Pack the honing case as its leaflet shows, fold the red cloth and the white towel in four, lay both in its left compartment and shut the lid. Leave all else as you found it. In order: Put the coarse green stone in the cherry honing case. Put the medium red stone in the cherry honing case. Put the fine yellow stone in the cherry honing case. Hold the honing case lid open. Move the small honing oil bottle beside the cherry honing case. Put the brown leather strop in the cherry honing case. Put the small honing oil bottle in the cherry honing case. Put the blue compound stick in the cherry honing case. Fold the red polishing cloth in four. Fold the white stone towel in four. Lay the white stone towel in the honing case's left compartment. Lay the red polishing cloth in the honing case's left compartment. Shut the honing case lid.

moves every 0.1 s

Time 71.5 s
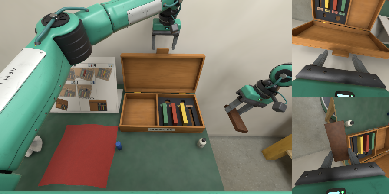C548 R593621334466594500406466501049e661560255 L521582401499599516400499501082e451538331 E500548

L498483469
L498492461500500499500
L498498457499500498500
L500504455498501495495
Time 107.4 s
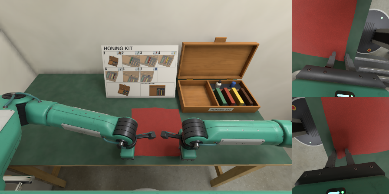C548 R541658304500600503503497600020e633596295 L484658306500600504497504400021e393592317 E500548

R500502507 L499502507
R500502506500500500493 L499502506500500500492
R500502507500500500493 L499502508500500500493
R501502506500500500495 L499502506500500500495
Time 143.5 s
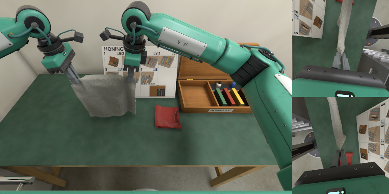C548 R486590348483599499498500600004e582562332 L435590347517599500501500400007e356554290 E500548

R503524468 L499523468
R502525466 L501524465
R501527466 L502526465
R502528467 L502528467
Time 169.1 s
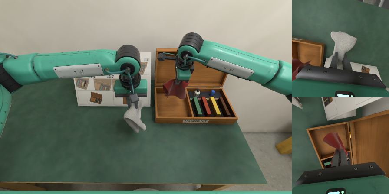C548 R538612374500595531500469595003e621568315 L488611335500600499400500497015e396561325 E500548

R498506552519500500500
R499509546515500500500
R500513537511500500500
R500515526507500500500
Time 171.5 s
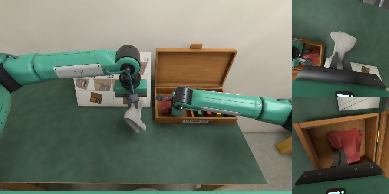C548 R538652361500591541500459591011e624589306 L488612335500600499400500497015e396561325 E500548

R499490491489500500540
R499486491487500500527
R499482493488500500500
R499481494490500500500
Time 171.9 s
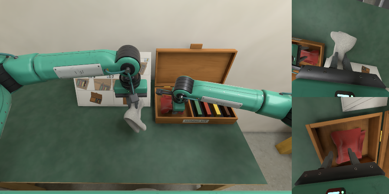C548 R537646359500597525500475597049e623585309 L488612335500600499400500497015e396561325 E500548

R500481493494500500500
R500478492
R501468487
R505459483499498499503
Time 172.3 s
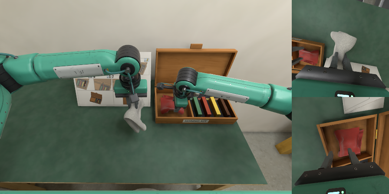C548 R538635354500598521500479598050e624581309 L488612335500600499400500497015e396561325 E500548

R516459485498493499500
R529466489497488499504 L501499500500499500500
R542474493496483498500 L505499503501495499500
R551480496496479498503 L512499509502490498500
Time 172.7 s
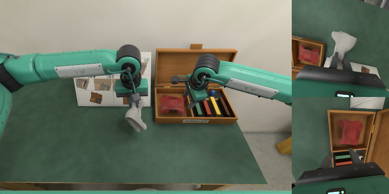C548 R552622350499599517480483596059e635572302 L489612337501600500400501492015e397562325 E500548

R554482498495477498500 L521500517504482497500
R555482498495476498504 L530500524506475496500
R555482498495476497500e524482469 L534499529507471495500
R554482498495477497504 L535499530507470494500
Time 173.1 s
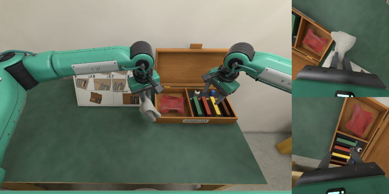C548 R575614350497600509447491585067e647565287 L502611348505599509410508458015e406562329 E500548

R554481498495477497500 L535498531507469493500
R553482497495477498500 L535498532507468493500
R546484498496480498500 L534499531507468494500
R538487498497483498500 L534499531508468494500
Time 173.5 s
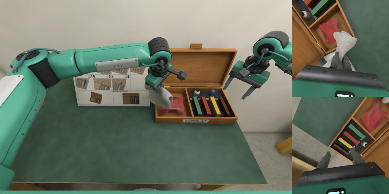C548 R597607350499600502424498565067e654561276 L517611361507598521440521423014e420563332 E500548

R523492499498490498500 L533498531508469494500
R510495499499495499503 L533498531507469493500
L532498530507469493495
L530498528507471494500
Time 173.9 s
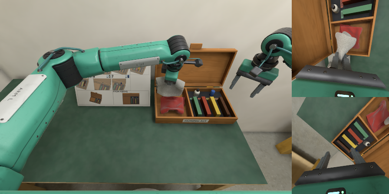C548 R602606350499600500419499559070e655560273 L531611375503594533481533407013e437564334 E500548

L523498521506478496500
L514498513504486497500
L506498506502492498500
hold
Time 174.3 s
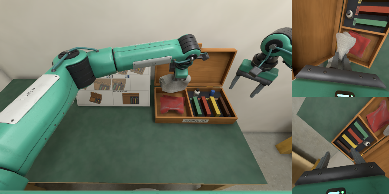C548 R601606350500600500419500559070e655560273 L537611380500593537500537407013e447563333 E500548

R499499499
hold
hold
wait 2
L498498499
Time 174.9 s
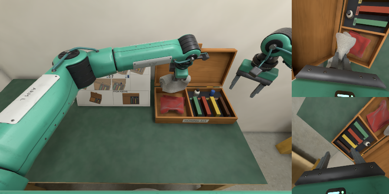C548 R602606350500600500419500559070e655560273 L537611380500593537500537407013e447563333 E500548

hold
hold
hold
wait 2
L499501505502500500500
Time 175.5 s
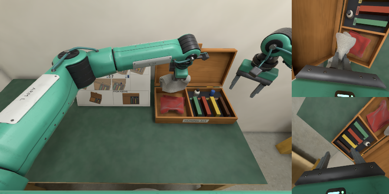C548 R602606350500600500419500559070e655560273 L537611380500593538499538407013e447563334 E500548

L499503513504500500500
L499507525506499499500
L499510532508499499500
L499513530508500500500
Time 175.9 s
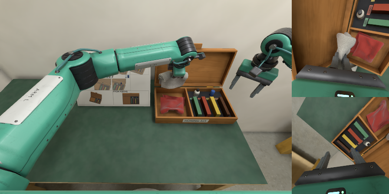C548 R602606350500600500419500559070e655560273 L537615392500589546500546411013e449564333 E500548

L499515523507500500500
L499513513
L499510503502500499500
L499509494502500500500
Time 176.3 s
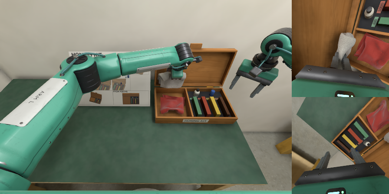C548 R602606350500600500419500559070e655560273 L537621396500587550500550413013e451567333 E500548

L499511486502500500500
L498515479503500500500
L498520474503500500500
L499522472
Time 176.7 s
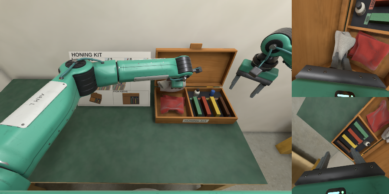C548 R602606350500600500419499559070e655560273 L537628387500585553500553415013e448571333 E500548

L499522471
L499523471
L499522472
L499521472499500500500
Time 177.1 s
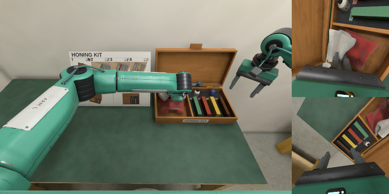C548 R602606350499600500419499559070e655560273 L537638376500585553500553415013e446576332 E500548

L499519471498500500500
L499518471497500500500
L499517472496500500500
L499513477496500500500
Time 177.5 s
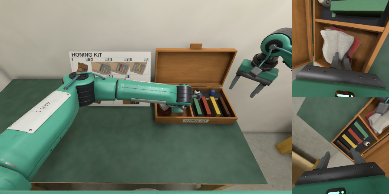C548 R602606350499600500419499559070e655560273 L537646364500587549499549413013e445582331 E500548

L499510482497500500510
L499504489497500500505
L499499493495500500520
L499497493493500500500
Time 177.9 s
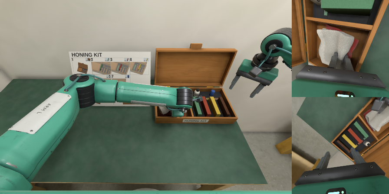C548 R602606350500600500419500559070e655560273 L537648360500590543499543410031e445584330 E500548

L499496492492500500529
L499491491490500500500
L499485491487500500500
L499482493488500500500
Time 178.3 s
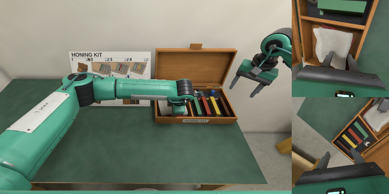C548 R602606350500600500419500559070e655560273 L537644356500596528499528404049e445583331 E500548

L499481495490500500500
L499481495494500500500e500498500
L499478494e500495501
L496471492500502500500
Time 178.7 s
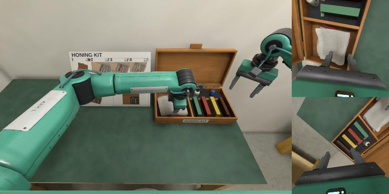C548 R602606350500600500419500559070e655560273 L537636354500598521499521402049e444581331 E500548

R498498499 L493465490500505500500
R494495504501498499500 L486469490501512499500
R488491511501495499504 L479479491501518498500
R479484522502491499500 L473487493501522498500
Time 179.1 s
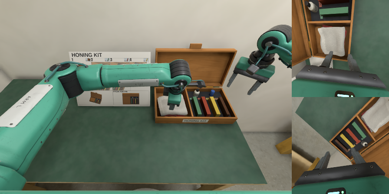C548 R598604353500600501416500555074e653560277 L530624351506597522480522405049e435574333 E500548

R472478532504487499507 L472490494502524498500
R467475537505484498500 L471491494502525498500
R466474538505484498504e473489542 L472491493501525498500
R465473539505483498500 L472491492501526498500
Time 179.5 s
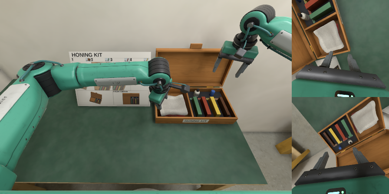C548 R585594369501600508406499535081e644557292 L518621348517597520447526419049e419572331 E500548

R465474538505484498503 L472491492502525498500
R465474538505484499500 L471492492502525498500
R466474538505484499503 L471492492501525498500
R469475540505485499500 L472491492501525498500
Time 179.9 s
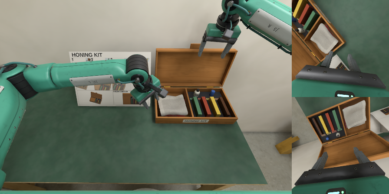C548 R571583386501599514401499511087e631552307 L507617345526595514422530445049e402570326 E500548

R473478542504487498500 L472491491502525498500
R481483546503491499500 L471491491502525499500
R489490547502496500500 L471492492502525499500
R497494539 L472492492502525498500
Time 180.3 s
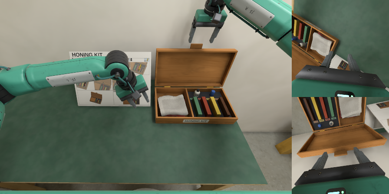C548 R564577406500599517400500500087e615547319 L495614342532594507408533478049e388569320 E500548

R500497527 L474492492501523498500
R501498513 L480493493501517499500
L487495495501512499500
L494498497
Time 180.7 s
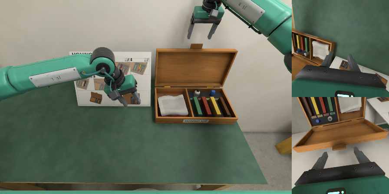C548 R564577411500598517400500500087e608546323 L487612340535594500406535500049e380569314 E500548

hold
hold
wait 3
L501499499
R500499499
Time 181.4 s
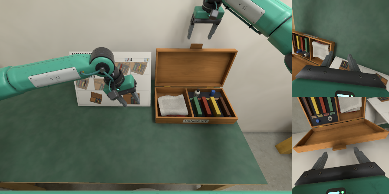C548 R564577411500598518400500500087e609546322 L487612340535594500406535500049e379569314 E500548

hold
hold
hold
R501507501500499500500
R503515504
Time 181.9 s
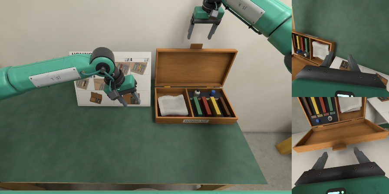C548 R565578412500598518400500500087e609547323 L487612340535594500406535500049e379569314 E500548

R503523506
R502525506
R501520503
R500513501
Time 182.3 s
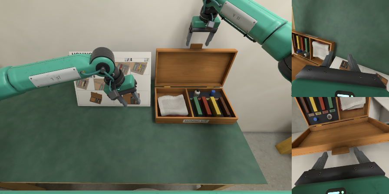C549 R566588414500599517400500499087e608551323 L487612340535594500406535500049e379569314 E500548

R500505500
R500501499
hold
R500499498500500500468
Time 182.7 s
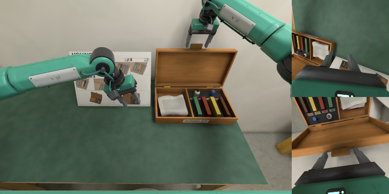C548 R566590415500598517400500499087e608552323 L487612340535594500406535500049e379569314 E500548

hold
hold
hold
R500498498
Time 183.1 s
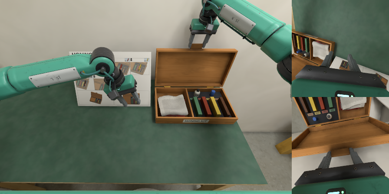C549 R566590415500599517400500499060e608552323 L487612340535594500406535500049e379569314 E500548

R500497491501500500495
R500495481502500500500
R500494465504500500500
R500495453505499500500
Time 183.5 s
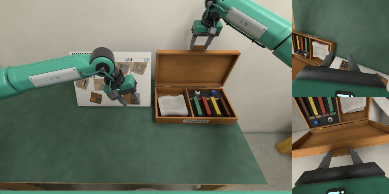C549 R566588405500597523400500500060e616552318 L487612340535594500406535500049e379569314 E500548

R501499447505499500500
R501504444505499500500
R501509444505499500500
R501515444505500500505
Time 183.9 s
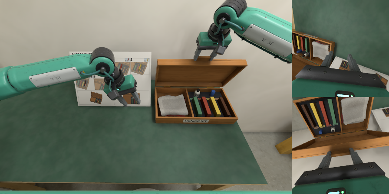C548 R565589382500595532400501499060e633555306 L487612340535594500406535500049e379569314 E500548

R501520446506500500500
R501525449506500500500
R502529452506500500500
R502534455506499500500
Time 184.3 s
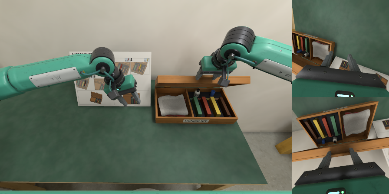C548 R565600361501591542400501500060e644560293 L487612340535594500406535500049e380569314 E500548

R502538459506499500500
R502541463506500500500
R503545468506500500500
R503548472506499501500e510516478
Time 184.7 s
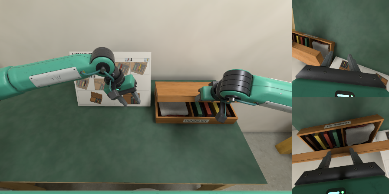C548 R565618346500586550400500500060e650568283 L487612340535594500406535500049e380569314 E500548

R502549477506499500500
R502547482506500500500
R501541487505500500500
R501533491503499500500
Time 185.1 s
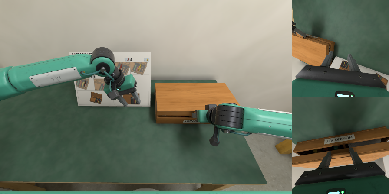C548 R565637339499582558400500499060e652576277 L487612340535594500406535500049e379569314 E500548

R501520495502499499500
R501511497
R501504498
hold
hold
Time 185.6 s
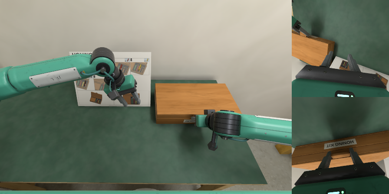C548 R565641338500581559400500499060e652579276 L487612340535594500406535500049e379569314 E500548

R500499499500500500500
hold
hold
hold
R500499499500500500522
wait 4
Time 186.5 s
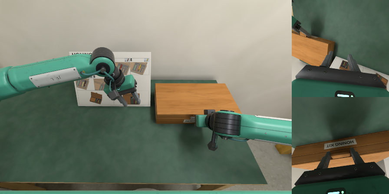C548 R565641338499581559400500499076e652579276 L487612340535594500406535500049e379569314 E500548

hold
hold
R500495496
R501489490
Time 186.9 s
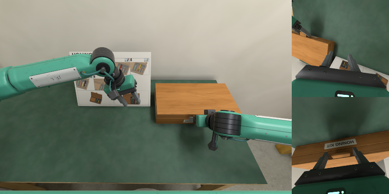C548 R565640338499581559400500499082e652578275 L487612340535594500406535500049e379569314 E500548

R505478485497500499500
R510468481494500499500
R518462482489500500500
R527460486485501500500
